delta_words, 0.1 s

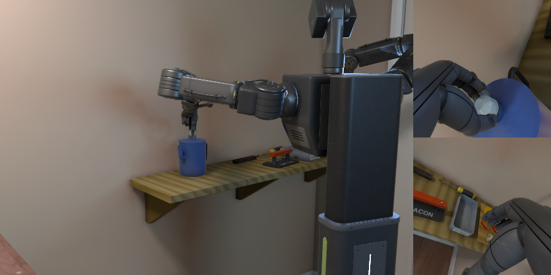R 522 198 1923, 0 100 0, -34 0 94, 81, tips 13 -10 103, 18 89 104, 3 90 105, -11 90 102, -24 88 86. L -58 314 1866, -2 100 3, 6 3 -100, 21, tips 12 -22 104, 19 -55 105, 4 -56 104, -9 -36 47, -18 -35 43. Base. Camera 490, 0 18 98, 100 0 0

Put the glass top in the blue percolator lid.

R left 1 away 1 L down 11 tipaway 0 close 15t503474491i498512496m500511497r500500500l500500500 B500500500
